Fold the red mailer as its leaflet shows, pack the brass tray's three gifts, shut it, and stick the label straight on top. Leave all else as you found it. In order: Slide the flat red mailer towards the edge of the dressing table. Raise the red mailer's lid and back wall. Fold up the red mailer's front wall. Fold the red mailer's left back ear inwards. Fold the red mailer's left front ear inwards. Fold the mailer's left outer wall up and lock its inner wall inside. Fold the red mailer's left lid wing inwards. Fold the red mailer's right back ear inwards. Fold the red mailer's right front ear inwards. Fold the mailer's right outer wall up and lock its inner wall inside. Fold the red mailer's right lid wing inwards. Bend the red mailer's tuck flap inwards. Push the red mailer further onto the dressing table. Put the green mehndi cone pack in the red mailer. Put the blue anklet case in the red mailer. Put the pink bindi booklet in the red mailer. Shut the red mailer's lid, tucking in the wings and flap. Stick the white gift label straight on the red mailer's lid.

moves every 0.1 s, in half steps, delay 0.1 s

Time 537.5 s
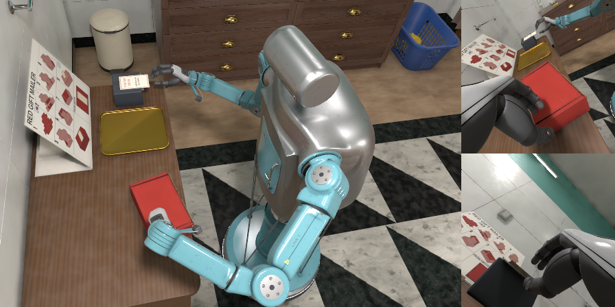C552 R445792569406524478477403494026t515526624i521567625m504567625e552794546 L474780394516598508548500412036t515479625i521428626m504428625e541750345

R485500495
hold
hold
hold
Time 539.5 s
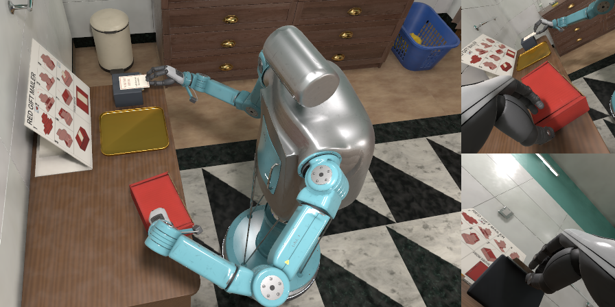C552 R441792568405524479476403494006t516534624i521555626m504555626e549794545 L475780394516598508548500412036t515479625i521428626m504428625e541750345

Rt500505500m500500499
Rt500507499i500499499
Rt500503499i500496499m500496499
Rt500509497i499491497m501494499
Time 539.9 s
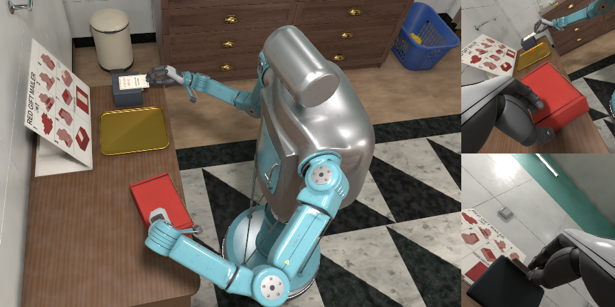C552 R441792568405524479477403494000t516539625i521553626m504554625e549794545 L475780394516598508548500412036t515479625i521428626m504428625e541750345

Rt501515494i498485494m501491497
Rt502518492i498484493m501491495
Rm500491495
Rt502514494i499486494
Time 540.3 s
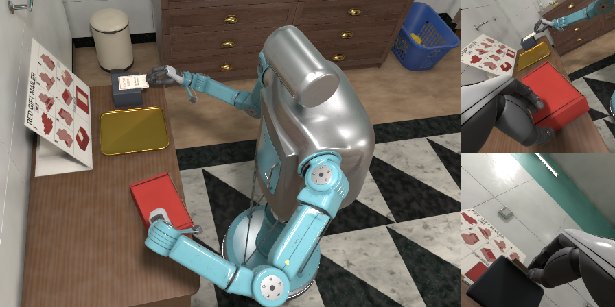C552 R441792568405524479477403494000t515543623i521551626m504551626e549794545 L475780394516598508548500412036t515479625i521428626m504428625e541750345

Rt501506498i498491496m500496498
Rt501501500i498495498m501498499
R499502501t501500500i497496498
R501496501
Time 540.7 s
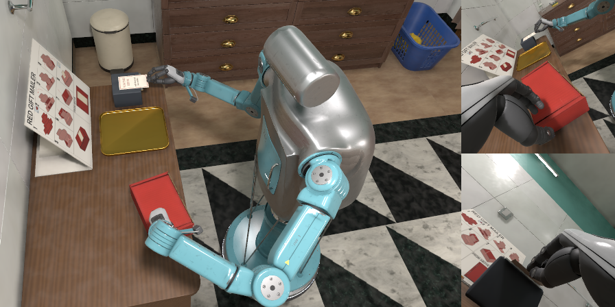C552 R441792568405524479477403494000t514545622i522550625m504550625e549794545 L475780394515598508548500412036t515479625i521428626m504428625e541750345

R507486502m500497499
R514472503i499495498m500498499e525496512
R518462505t502503499 L500500500
R520460504t502505499i500494498
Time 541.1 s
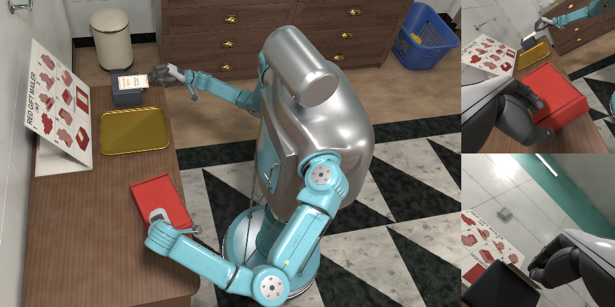C552 R442789569405524479476403494000t514544623i521550625m504549625e552793547 L474780394516598508548500412036t515479625i521428626m504428625e541750345

R517462503i500493498m500498499
R517462503t502506498i499492497
R517462503t502507497m500497498
R517462503t502505498i499494497m501498498
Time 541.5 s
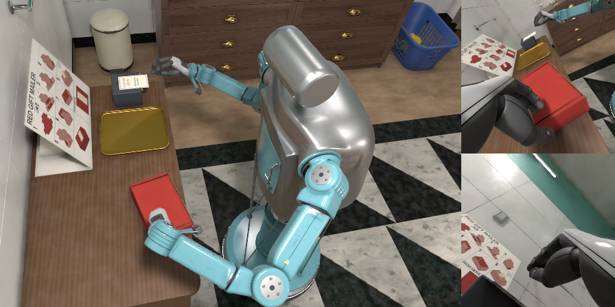C552 R446780570405525479476403494000t514544623i522550626m504550625e557792549 L474780394516598508548500412036t515479625i521428626m504428625e541750345

R514470503t502498501i500498499m501500500
R507484502
Rt501498500i500498499m500499500
hold
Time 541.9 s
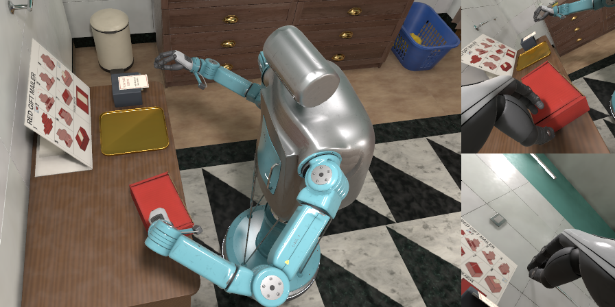C552 R449774570405524479476403494000t514543623i522551626m505550625e561791551 L475780394516598508548500412036t515479625i521428626m504428625e541750345

hold
R499518499t500497500i499500500m499501500
R499534499t500491501i500507501m499508500
R499540499t500485502i501514501m500515501e493504490
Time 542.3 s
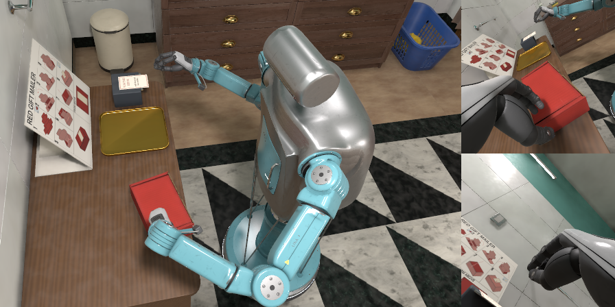C552 R449777570405524479476403494000t514542622i522552625m504550625e560792550 L475780394516598508548500412036t515479625i521428626m504428625e541750345

R497540500t500485501i500516500m500514500
R497540500m500510500
R499540499t501496500i499505500m500505500
R499540499
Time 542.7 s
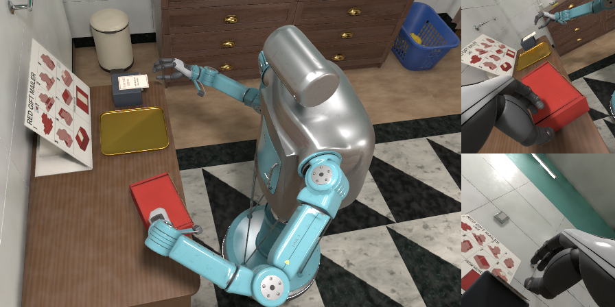C552 R448785570405524479477403494026t514526624i522568626m504566625e558793547 L474780394516598508548500412036t515479625i521428626m504428625e541749345

R493536498
R476526495i500499500
R459516491t500501501
R462508492
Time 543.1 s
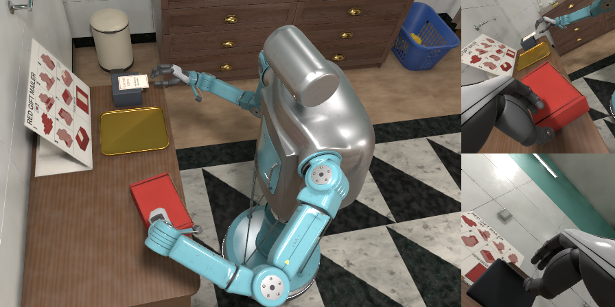C552 R445792569405524478477403494027t515526624i521568626m504567625e554794545 L475780394516598508548500412036t515479625i521428626m504428625e541750345

R475502493499500499500
R483500497e490498507
R485500498
R490500498
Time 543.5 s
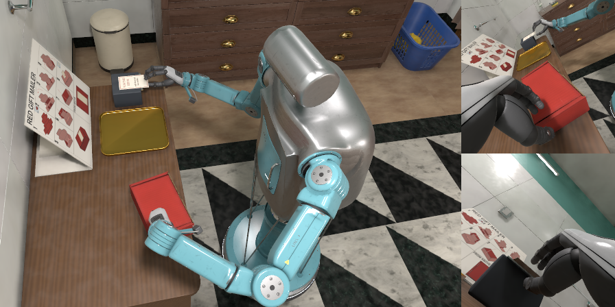C552 R440793568405524478476403495026t515526625i522567626m504567625e549794545 L475780394516598508548500412036t515479625i521428626m504428625e541750345

hold
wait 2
Rt500504500i500495500m500497500
Rt500506500i500493500m500495500
Rt500506500i500493500m500495500
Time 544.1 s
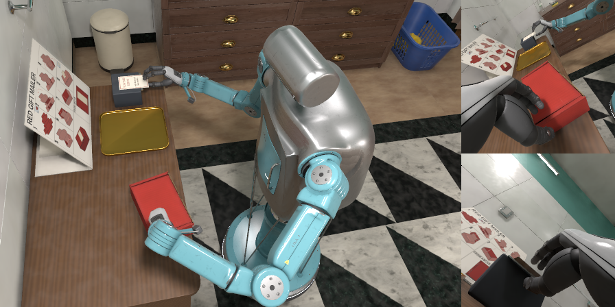C552 R439793568405524478476403495024t515527625i522566626m504567625e548793546 L474780394516598508548500412036t515479625i521428626m504428625e541750345

Rt500506500i500493500m500495500
Rt500506500i500493500m500495500
Rt500506500i500492500m500494500
Rt500506500i500493499m500494500
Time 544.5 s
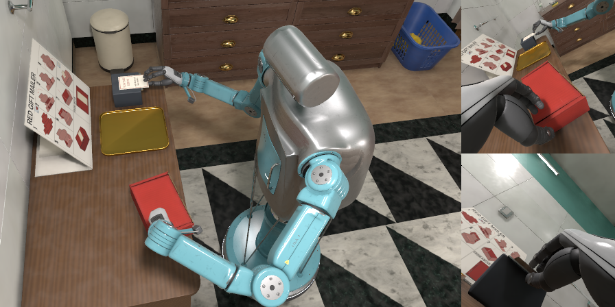C552 R439793568405524478476403495009t515535625i522557626m504560626e548793546 L474780394516598508548500412036t515479625i521428626m504428625e541750345

Rt500506500i499497499m500494500
Rm500494500
R497502500t500506498i499492498m501499499
Rt501513494i499487495m501497497
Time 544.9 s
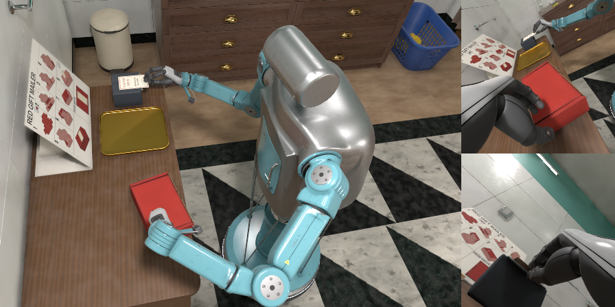C552 R439792568405524478476403495000t515541625i521554626m504554626e548793546 L475780394516598508548500412036t515479625i521428626m504428625e541750345

Rt502519491i498483493m501495496
Rt502519492m500494497
hold
Ri503484493m500496498
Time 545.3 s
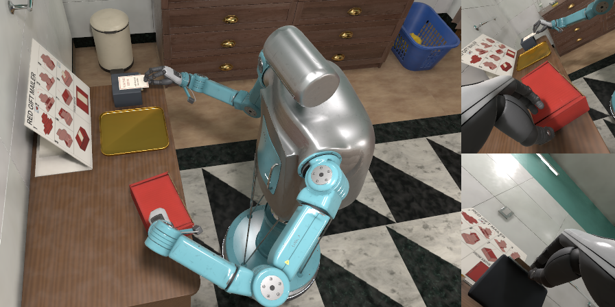C552 R438792567405524478476403495000t514542624i516552626m504553624e547793546 L475780394516598508548500412036t515479625i521428626m504428625e541750345

hold
R500500503
R503496503
R506488503
R514476506
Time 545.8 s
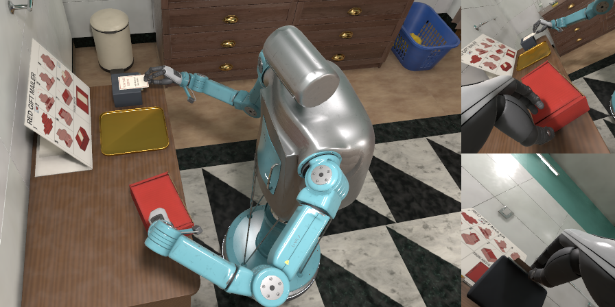C552 R438792567405524478476403495000t514542624i517552625m504553624e548793546 L474780394516598508548500412036t515479625i521428626m504428625e541750345

R521466508
R525462507
R520460504
R517460503
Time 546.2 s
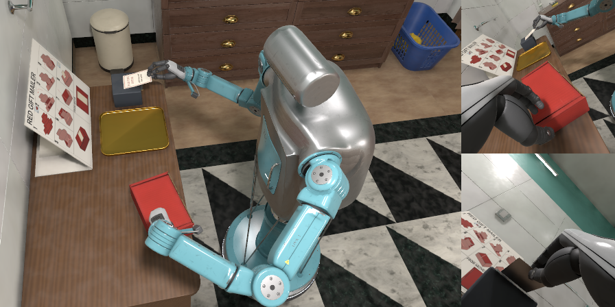C552 R443785569406525478476403495000t514542624i517552625m504553624e552793547 L475780394515598508548500412036t515479625i521428626m504428625e541750345

R518462505e525492518
R517462503
R515464502t502519492i503483493
R510476502
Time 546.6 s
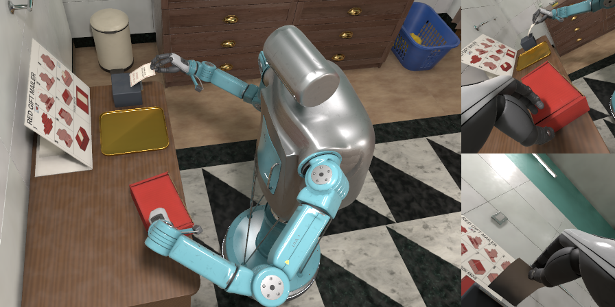C552 R446776569406525478476403495000t514542624i517552625m504553624e558792550 L475780394515598508548500412036t515479625i521428626m504428625e541749345

hold
hold
hold
hold
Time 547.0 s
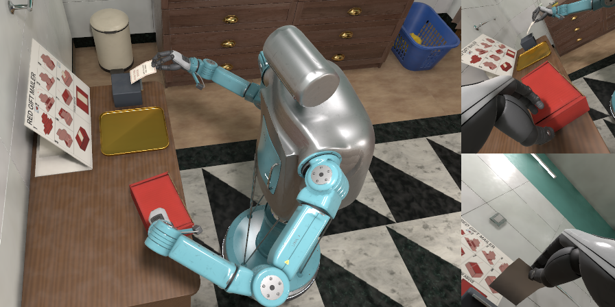C552 R447774570406525478476403495000t514542624i517551625m504553624e559791551 L474780394516598508548500412036t515479625i521428626m504428625e541750345

Re491506487
Re484510477
R498496477500498500500
R498488436500496500500
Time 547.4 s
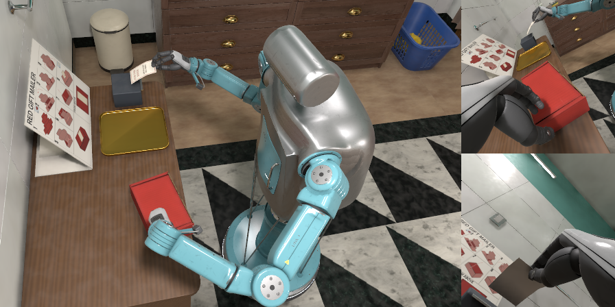C552 R447774569406524478476403495000t514542624i517551625m504553624e558792549 L474780394516598508548500412036t515479625i521428626m504428625e541749345

R499480405500496500500t502519492m500497499e525508471
R501480395500494500500e526506473
R500480394500494500500e521506472
R498480395500494500500e515506472
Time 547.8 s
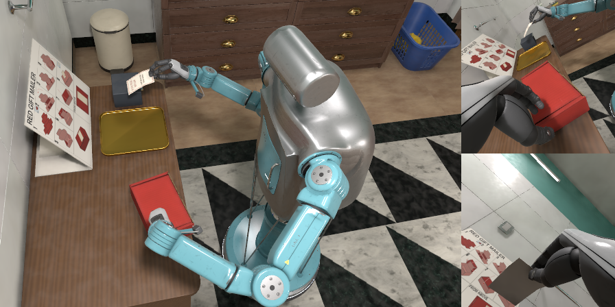C552 R447770549406525475476403494000t513542624i517551625m504553625e562794543 L475780394516598508548500412036t515479625i521428626m504428625e541750345

R500478397500494500500e511504476
R500478397500494500500e508502482
R500480397500494500500e503502489
R498480395500494500500e497502494
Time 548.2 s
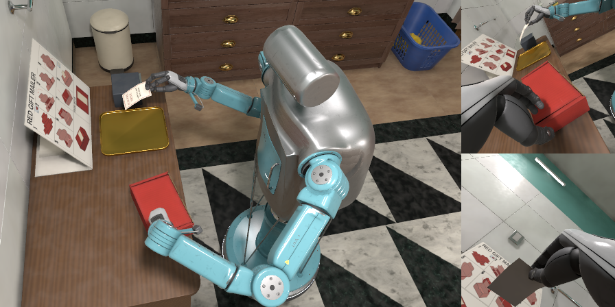C552 R447766527407525472476403493000t513542624i517551625m504553625e564795538 L474780394515598508548500412036t515479625i521428626m504428625e541749345

R498480395500494500500e489502502
R500480397501492501500e481500515
R500480397501492501500
R498478395499494501500e447490549
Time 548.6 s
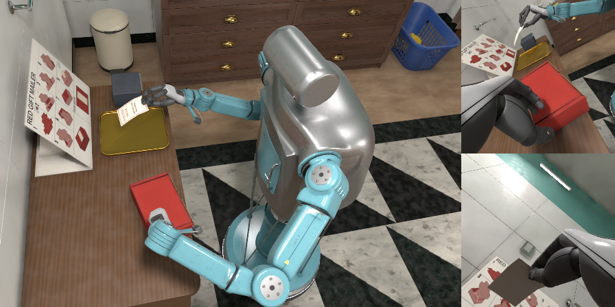C552 R447762504409525467477403492000t513542624i517551625m504553625e562795538 L475780394516598508548500412036t515479625i521428626m504428625e541750345

R507486398500494500500e449492536
R523498402500494500500e475502496
R538508405500492500500e504512461
R545512407500492500500e516512452
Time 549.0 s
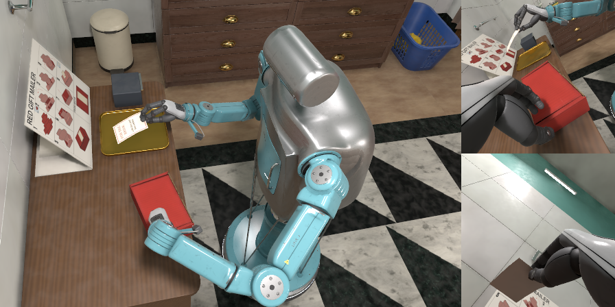C552 R450760482410524464478403491000t513542624i517551625m504553625e554794543 L474780394516598508548500412036t515479625i521428626m504428625e541749345

R547516407500494500500e507506472
R549518408500494500500e494504484
R549518408500492500500t501519492e483504488
R550518407500492500500e478504485
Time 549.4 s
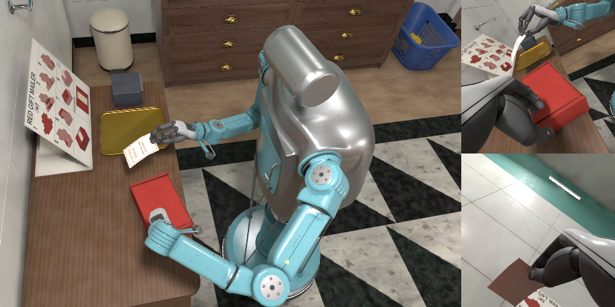C552 R460763462412524460478403490000t513542624i517551625m504553625e555796536 L475780394516598508548500412036t515479625i521428626m504428625e541750345

R550516407500492500500e465502483
R549518408500492500500e467502473
R538530418501494499500e480502467
R522546433501494499500
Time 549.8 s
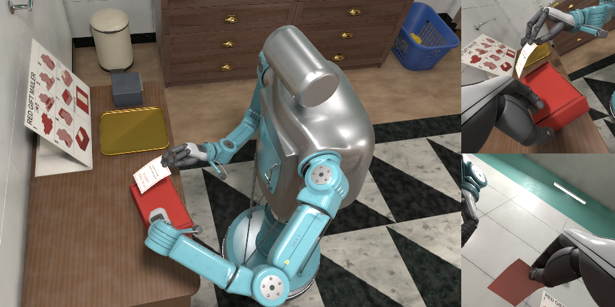C552 R471767442414524456479403489000t513542624i517551625m504553625e549797531 L474780394516598508548500412036t515479625i521428626m504428625e541750345

R509544456500496500500
R501524483
hold
hold
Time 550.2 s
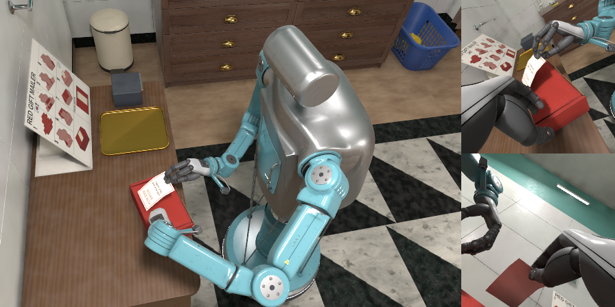C552 R473774435414524454479403489000t513542624i517551625m504553625e547797526 L474780394516598508548500412036t515479625i521428626m504428625e541749345

hold
R499512499
R500524497500502500500
R501526499500504500500
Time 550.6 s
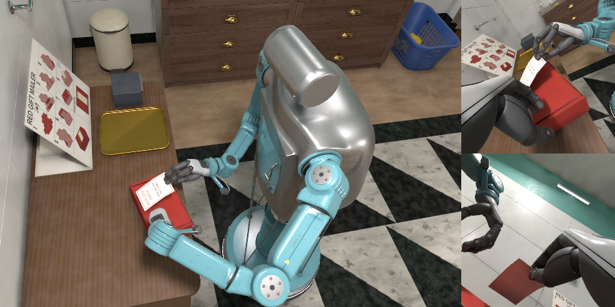C552 R473776435414524454479403489000t513542624i517551625m504553625e546797527 L474780394516598508548500412036t515479625i521428626m504428625e541749345

R501526499
R504526499500502500500
R507526502
R508524503
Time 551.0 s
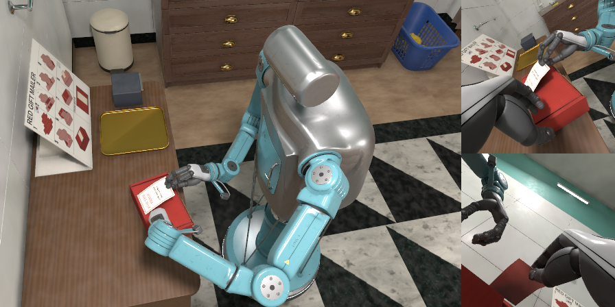C552 R473781434413524456479403489000t513542624i517551625m504553625e546797527 L474780394516598508548500412036t515479625i521428626m504428625e541749345

R510524505
R510526505
R508524506
R506514503
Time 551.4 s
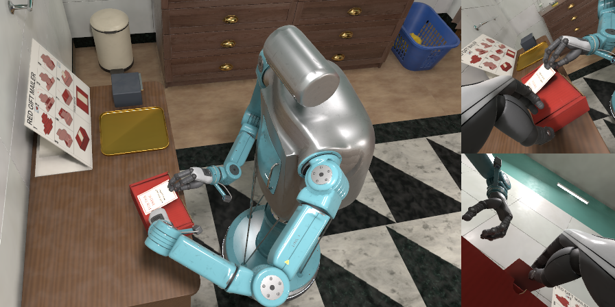C552 R475786435413524456479403489000t513542624i517551625m504553625e546797528 L474780394516598508548500412036t515479625i521428626m504428625e541749345

hold
hold
R500502500 L482504530
R500506500 L465506562
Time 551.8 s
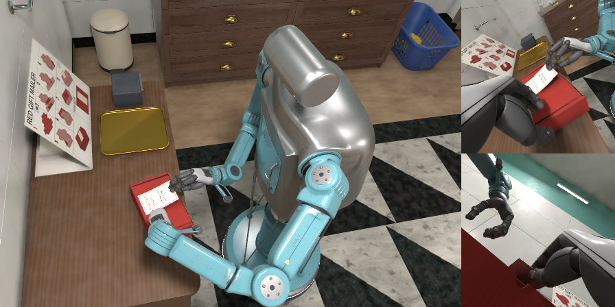C552 R476788436413524456479403489000t513542624i517551625m504553625e547797529 L474780394516598508548500413036t515479625i521428626m504428625e541749345

L457508578
R500502500 L457508578e449500545
Rt500518492 L459508576
L459512576
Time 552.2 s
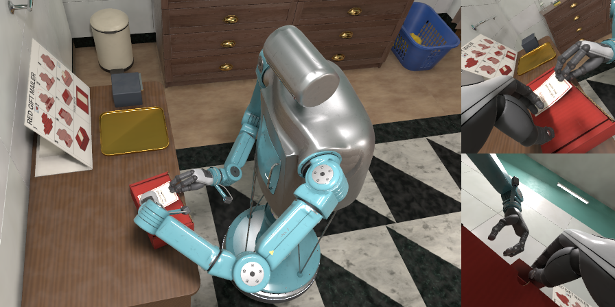C552 R476789436413524456479403489000t513542624i517551625m504553625e546797529 L465782411516598508548499412036t515479625i521428626m504428625e530751354

L463522575
L468532565
L480530540
L494522514
